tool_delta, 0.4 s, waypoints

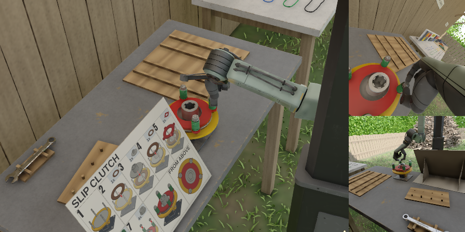R 62 1007 1128, -1 100 0, 11 0 99, 7, tips 22 37 129, 26 72 131, 8 54 77, -14 52 68. Base. Camera 1149, -4 69 72, 100 6 0

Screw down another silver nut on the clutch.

R501498501500500557499t499499500i501500500m500500501r500500501 B500500500
